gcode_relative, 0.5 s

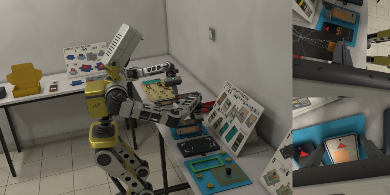R 514 -18 802, 3 0 -100, 4 -100 0, 86. L 427 196 948, 7 -71 -70, -100 -10 0, 0. Base. Camera 119 -1704 1835, 5 91 -42, 99 -10 -10

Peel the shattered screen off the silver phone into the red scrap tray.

T1 G91 G1 X-32.9 Y-1.3 Z4.4 A1.0 B-20.5 C-0.2 S85.7
T2 G91 G1 X94.1 Y55.3 Z-22.4 A0.1 B-0.1 C1.2 S0.0
